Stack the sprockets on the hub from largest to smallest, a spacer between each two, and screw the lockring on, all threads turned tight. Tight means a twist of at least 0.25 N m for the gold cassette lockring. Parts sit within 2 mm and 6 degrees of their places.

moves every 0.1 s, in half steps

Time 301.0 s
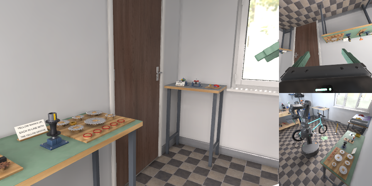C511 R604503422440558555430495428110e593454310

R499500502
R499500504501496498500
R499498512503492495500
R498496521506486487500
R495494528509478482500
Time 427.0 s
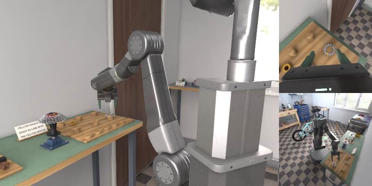C511 R456577540489583555598500519074e507492436

R522534532500510500500
R508526510
R503514499
hold
hold
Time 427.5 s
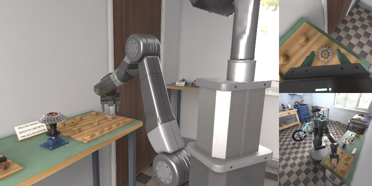C511 R459583544491583555599500515074e505494441

hold
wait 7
R501504498
R498512499
R498520499
R500522500
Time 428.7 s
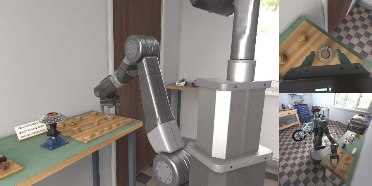C511 R458587544491583555599500515074e504495442

R502518501
R500512500
R500506500
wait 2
R501498498500500500460
R501498498500500500460
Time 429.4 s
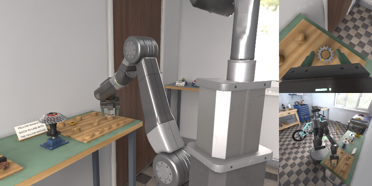C511 R458589545491583555599500515074e503496443

R501498498500500500460
hold
R501498498500500500460
R501498498500500500490
R501498498502500501490
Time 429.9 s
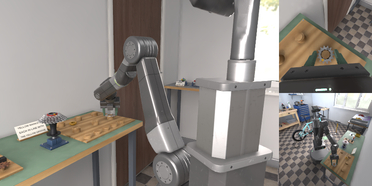C511 R458589545492583555599500515059e503496443

R501498498502500501490
hold
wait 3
R502482497
R500464493500498500500
R488454475500490500500
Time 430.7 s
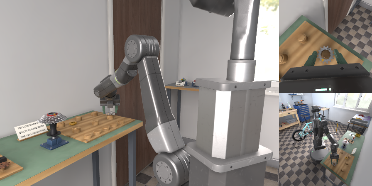C511 R457584544490583555599500517059e504495442

R474454456500482500500
R461458436502474501500
R454462421502468501500
R452464414502466501500
R450464413501464503500
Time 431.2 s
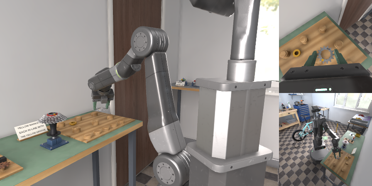C511 R446574524475582552590500543059e511489428

R450466413499464502500
R450464413500466500500
R450466413502466501500
R450466413501464503500
R452464414499464502500
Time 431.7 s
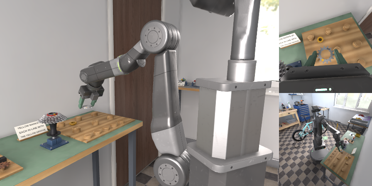C511 R432564500458581541571501570059e519486417

R452464414499464502500
R452468414501464503500
R454470418501466503500
R458474423501466503500
R461480428502464501500
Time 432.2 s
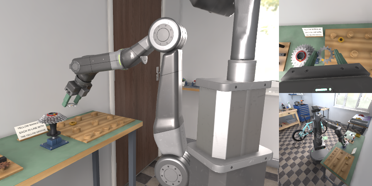C511 R419557478446580526544501590059e524486412

R464486435500464500500
R467492442499466502500
R472498445501466503500
R474498449501466503500
R475502454502468501500
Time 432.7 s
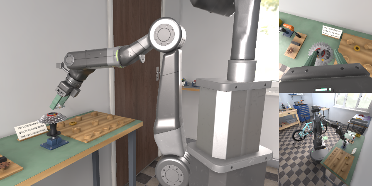C511 R410555462439579508513500599059e524486411

R481508461500474500500
R490514476499482502500
R496516488
R499512497500498500500
hold
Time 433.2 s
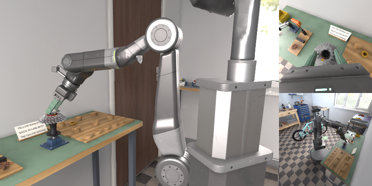C511 R408559458439579501502500600059e521486412

hold
R503498499
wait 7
R502500501
hold
hold
hold
R502504501
R502508501
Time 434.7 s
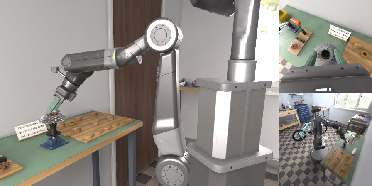C511 R408559458439579501502500600059e521486412

R502508501501500503500
R500504500
R498502499
R496500499
R494500501499500497500
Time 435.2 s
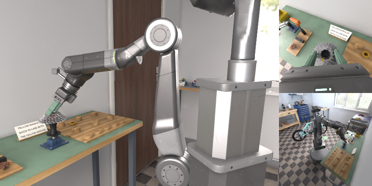C511 R407561458438578501502500600059e521486412

R494502501501500496500
R497500501502500494500
R499500502500500493500
R499500502499500494500
R500500500
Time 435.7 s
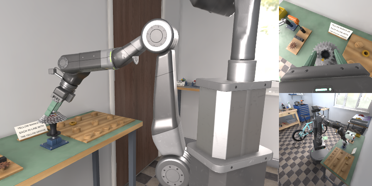C511 R407561458443582501502500600059e518486413

R502500501501500498500
hold
R503500499
hold
R502500501
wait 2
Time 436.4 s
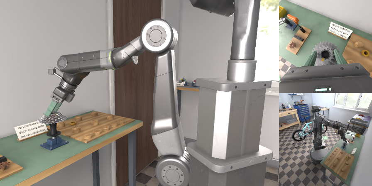C511 R407561458444583501502500600059e518486413

R502498501
R502496501502500501513
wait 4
R503500499
hold
hold
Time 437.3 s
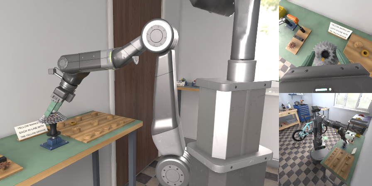C511 R407561458444583502502499600072e518486413

hold
R501482506498498499500
R502468518501496496480
R504476551503490488500
R506494581505482479500
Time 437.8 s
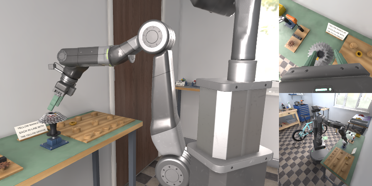C511 R408557465449586500496498600052e515487415

R507516597505478475500
R509530595506478473500
R507538589508478474500
R508544585508478474500
R509548583506478473500
